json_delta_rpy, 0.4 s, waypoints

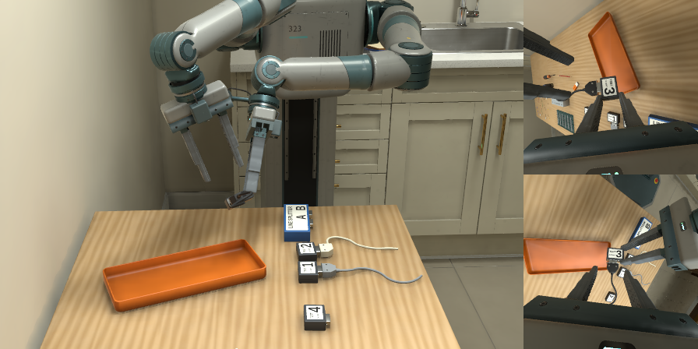R 722 -319 1034, -3 31 -95, -16 94 31, 62. L 678 -257 960, 55 -24 -80, -83 -1 -56, 39. Camera 2037 -419 1613, -90 12 -41, 14 99 -1

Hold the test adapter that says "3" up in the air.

{"right": {"position": {"x": -0.3, "y": -0.1, "z": 0.2}}, "left": {"position": {"x": -6.2, "y": -5.5, "z": 2.7}, "rotation": {"roll": 1.5, "pitch": -0.5, "yaw": -3.0}, "grip": 0.23}}
